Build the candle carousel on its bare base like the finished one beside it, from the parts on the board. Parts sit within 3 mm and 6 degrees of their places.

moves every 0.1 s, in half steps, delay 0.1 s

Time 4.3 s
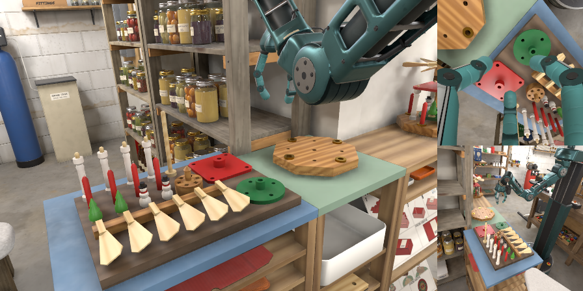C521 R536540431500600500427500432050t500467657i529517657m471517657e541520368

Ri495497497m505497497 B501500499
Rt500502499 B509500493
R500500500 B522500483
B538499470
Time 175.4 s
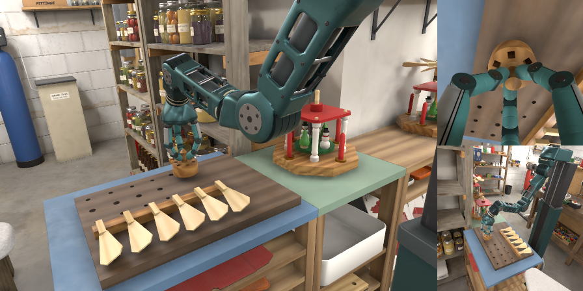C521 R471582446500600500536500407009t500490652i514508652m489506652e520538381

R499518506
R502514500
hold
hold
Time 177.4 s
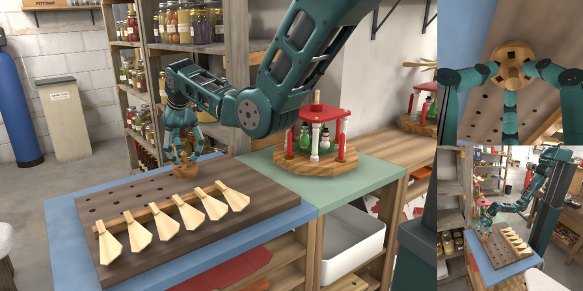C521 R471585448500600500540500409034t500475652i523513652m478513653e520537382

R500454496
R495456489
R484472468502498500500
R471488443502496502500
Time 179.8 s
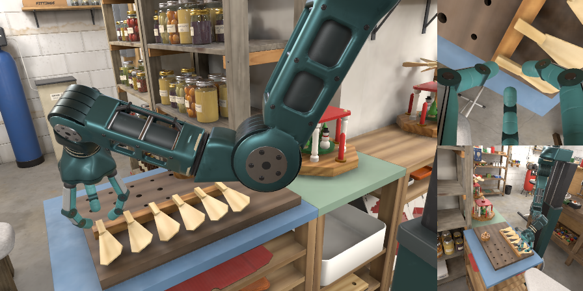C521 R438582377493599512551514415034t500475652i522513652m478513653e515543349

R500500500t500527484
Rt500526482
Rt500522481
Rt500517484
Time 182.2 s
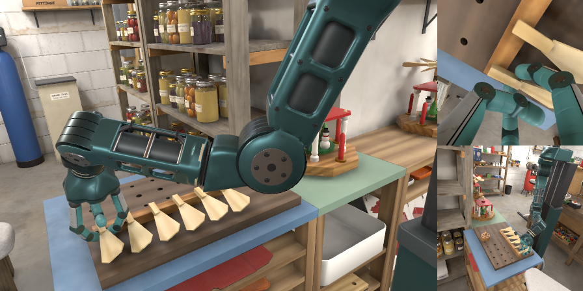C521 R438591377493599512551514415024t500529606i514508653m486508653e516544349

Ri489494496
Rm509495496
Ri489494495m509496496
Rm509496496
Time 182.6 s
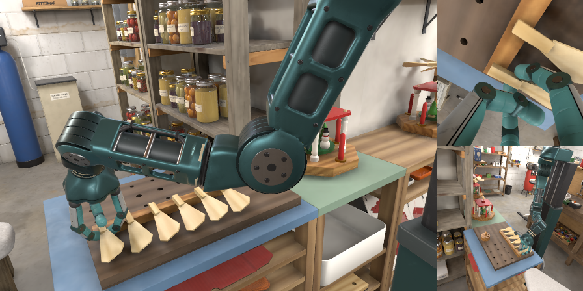C521 R438591377493599512551514415022t500529606i513508654m488507653e516544349

Rm509496496
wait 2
R500480500
R500462502
R503462512500506500500
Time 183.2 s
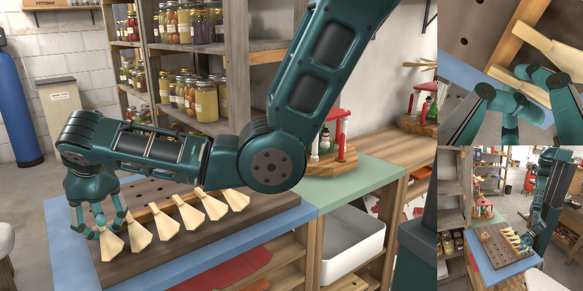C521 R438590377493599512551514415022t500529606i513508654m488507653e516544349

R511472523498514500500
R521482540498522500500
R526490555498530498500
R529492565496534498500
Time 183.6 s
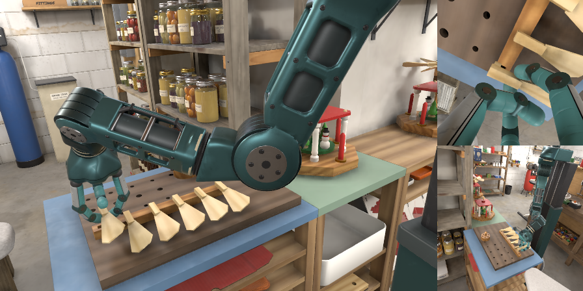C521 R440583382493599512543514411022t500529606i513507654m488507653e515543351

R530492567496536498500
R532492567498536498500
R532494567498536498500
R532496569496538500500
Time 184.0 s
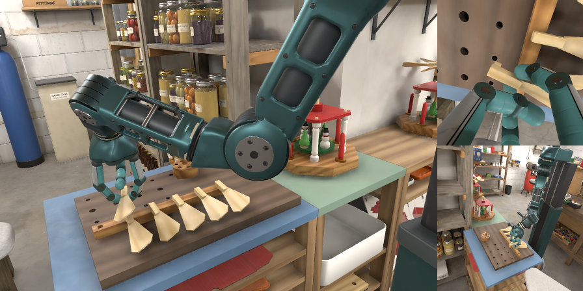C521 R446582396497599510518511402022t500529606i513507654m488507653e513542356

R532494571496538500500
R534496571498538500500
R532496569498538500500
R532498569498538500500
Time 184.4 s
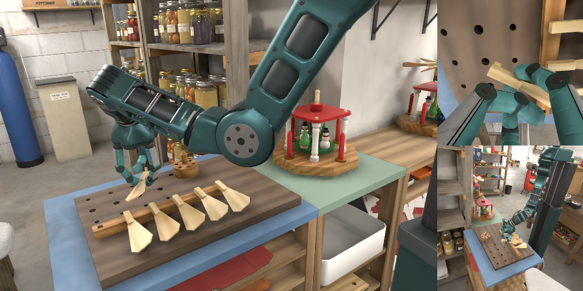C521 R453581411499600508490508401022t500529606i513507654m488507653e511540363

R532496569498536500500
R534498569496536500500
R534498569496536502500
R529498563498534502500
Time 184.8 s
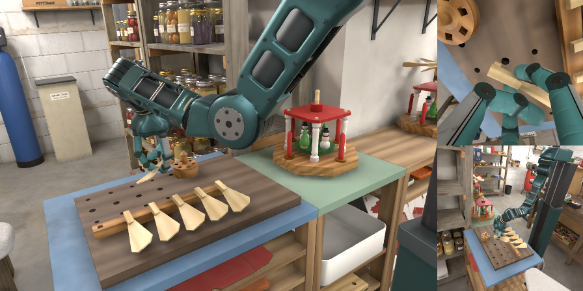C521 R460580426501600505463505407022t500529606i513507654m488507653e508536372

R524502554498530500500
R516510536500520500500
R510518519500510500500
R505512508
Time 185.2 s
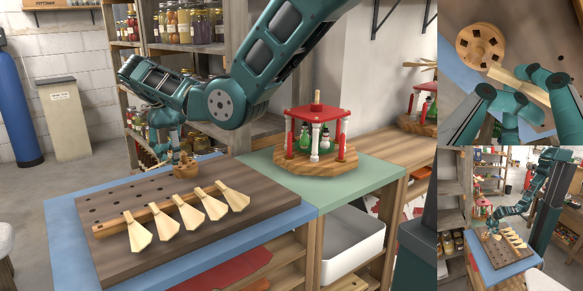C521 R466581438501600503444503417022t500529606i513507654m488507653e507531380

hold
hold
hold
R498504498500500498500
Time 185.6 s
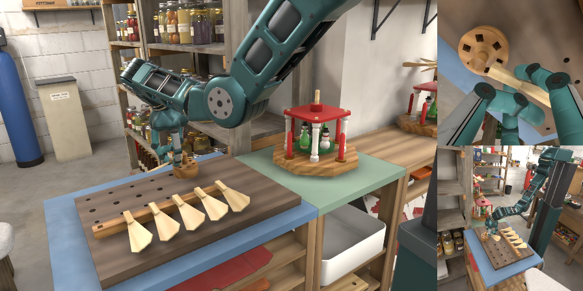C521 R466583439501600503442503418022t500529606i513507654m488507653e507531381

R498506498500498496500
R498504498497498494500
R498504500497498494500
R500512500498500498500
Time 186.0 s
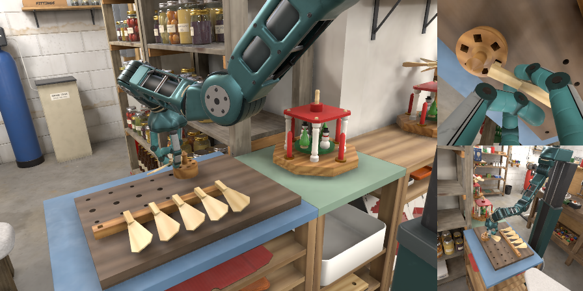C521 R466584438504600502443504418022t500529606i513507654m488507653e506530381

R500520500496500502500
R502522498494500505500
R500520500494500505500
R500514500496500502500
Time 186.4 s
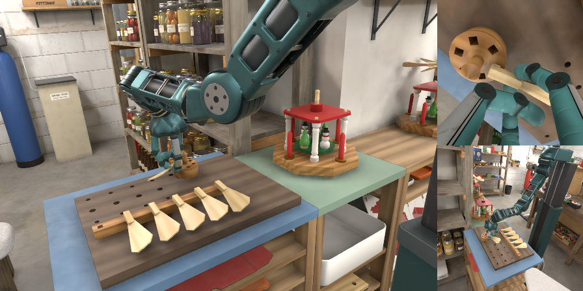C521 R466588438502600499444501417022t500529606i513507654m488507653e505529382

R500504500498500500500
hold
hold
Rt500500499i507504500m492504500
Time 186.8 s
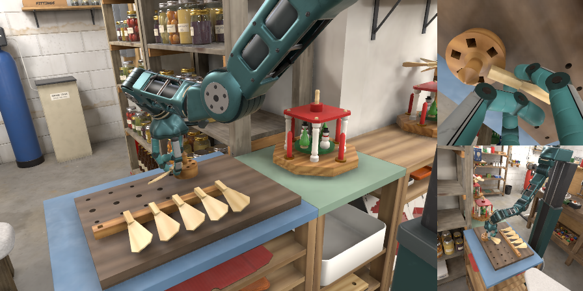C521 R466589438502600498444499417022t500529606i513507654m488507653e505529383

Ri507504499m493504499
Ri507504499m493504499
Ri507504500m493504500
Rt500500501i503502500m497502500
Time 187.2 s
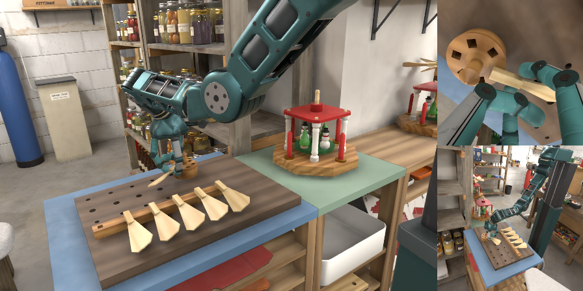C521 R466589438502600498444499417032t500529605i519511653m482511652e505529383

Ri501500500
hold
hold
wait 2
R500482500
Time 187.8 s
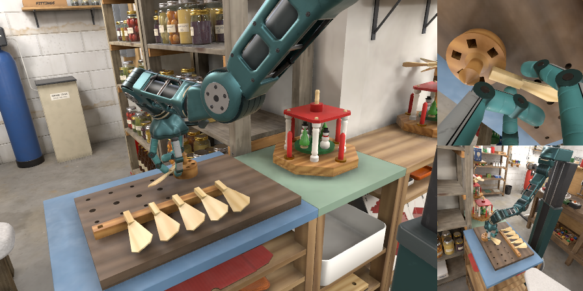C521 R466589438502600498444499417035t500529606i521512653m479512652e505529383

R500464498500498500500
R497464488500494500500
R493474477502486500500
R488484463504478498500
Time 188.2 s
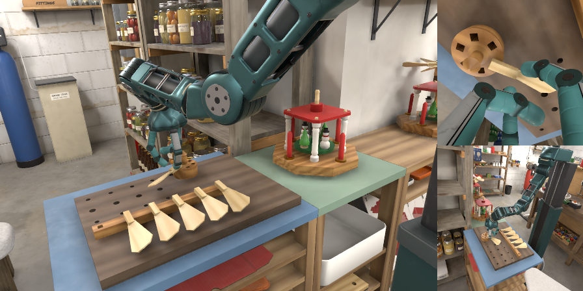C521 R465583436502600498446500416035t500529606i521512653m479512652e506530382

R485492453504472498500
R484494447504470500500
R484496447504468500500
R484496445504466500500
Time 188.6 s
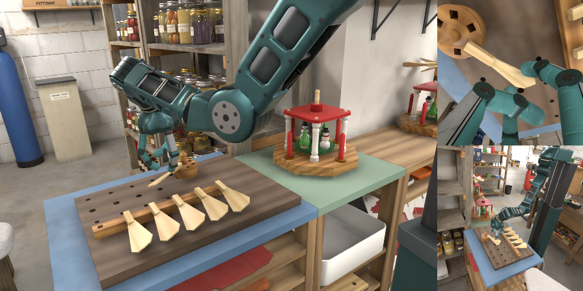C521 R462581426503600502465503406035t500529606i521512653m479512652e508535374

R484498443504464500500
R483502440504464500500
R481504438504464500500
R481506438504464502500
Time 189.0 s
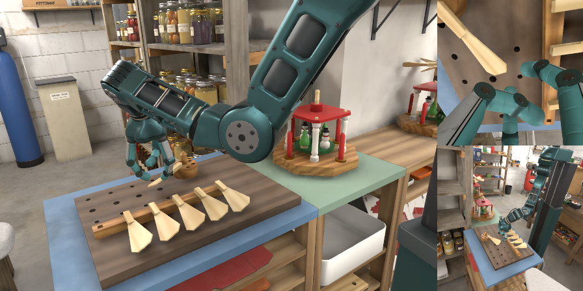C521 R459580414502600506491506401035t500529606i521512653m479512652e512540365

R481506440504462502500
R483506440502462502500
R483506440502462502500
R483508440504464504500
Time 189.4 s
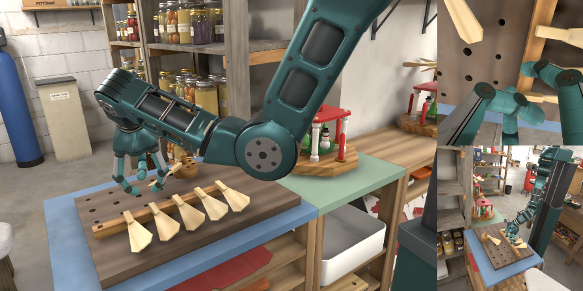C521 R455582401499600509519509402035t500529606i521512653m479512652e517544358

R483508442504466504500
R484508445502468502500
R487508453502470502500
R490518465502478502500
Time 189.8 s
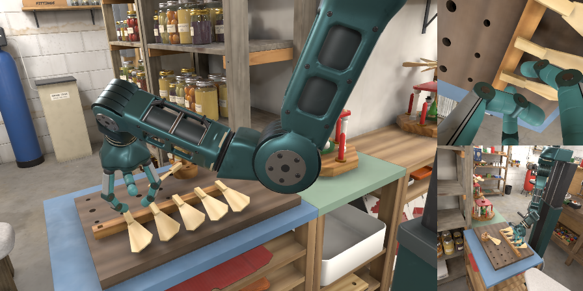C521 R451583389495599512543513411035t500529606i521512653m479512652e523546353

R493528477500486502500
R497534488
R500536498
R500524500
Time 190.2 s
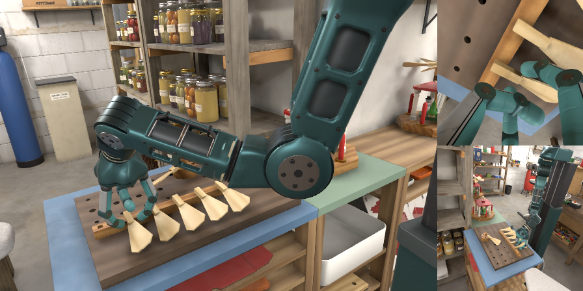C521 R450589384493599512551514415035t500529606i521512653m479512652e526547351

hold
hold
hold
Ri492495500m508495500
hold
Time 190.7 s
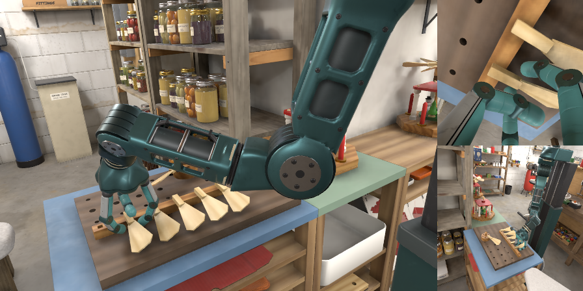C521 R450591384493599512550514415035t500529606i521512653m479512652e527548350

R500500502500498500500i491495499m509495499
Ri489494497m511494497
Ri488493495m511494496
Rm511493495
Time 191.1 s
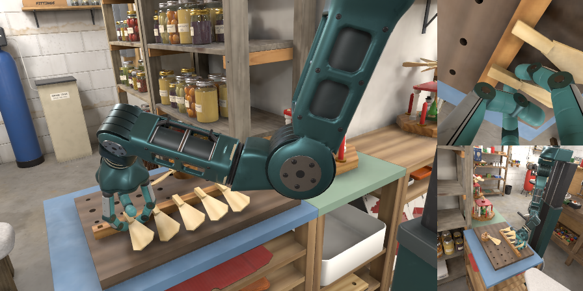C521 R450591384493599512551514415024t500529606i514508653m487508653e527548351

Rm512493495
hold
Rm511494495
R500500500
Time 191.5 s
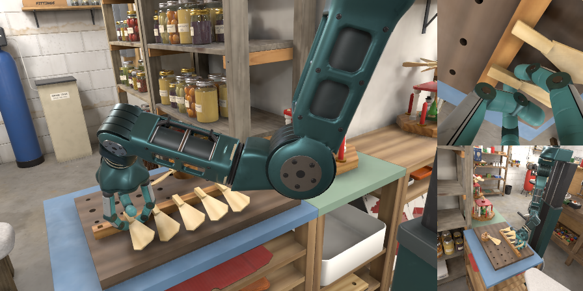C521 R450591384493599512551514415022t500529606i513508653m488507653e527548350

hold
R500500500
R500496500
R500480500
R500464502
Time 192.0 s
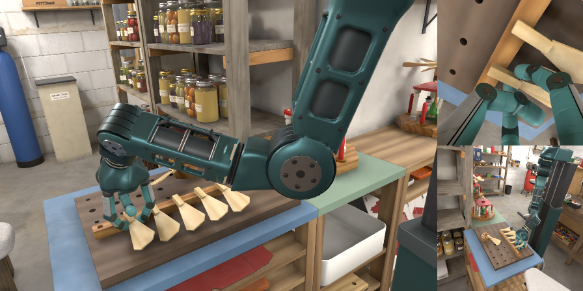C521 R450591384493599512551514415022t500529606i513508653m489507653e527548350

R508462513500502500500
R518466530498502500500
R532472555496504498500
R547478575496506496500
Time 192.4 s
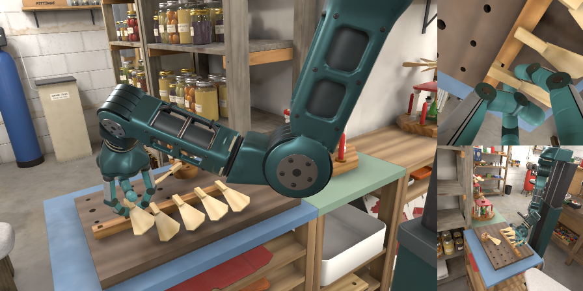C521 R451584387493599511550514415022t500529606i513508653m489507653e526547352

R554480588496506496500
R555480592496506498500
R551484595496506498500
R549492597496506496500
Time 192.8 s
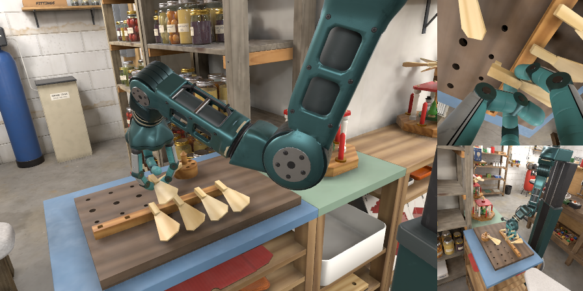C521 R462579405495600508547509412022t500529606i513508653m489507653e528547357

R545502600496506496500
R541506600496506498500
R538508590496506498500
R533510577496506498500
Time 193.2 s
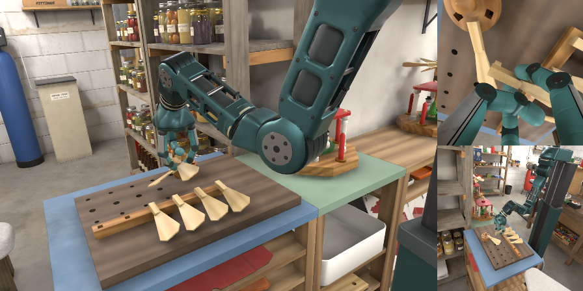C521 R472579426497600504543505410022t500529606i513508653m489507653e527545367

R522516550
R511520525
R505516508
R500506500
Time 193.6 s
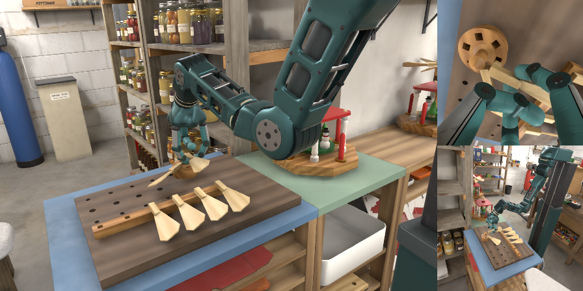C521 R477582438498600502541502409022t500529606i513508653m489507653e527543373

hold
hold
R500502498502498498500
R498504498502496496500
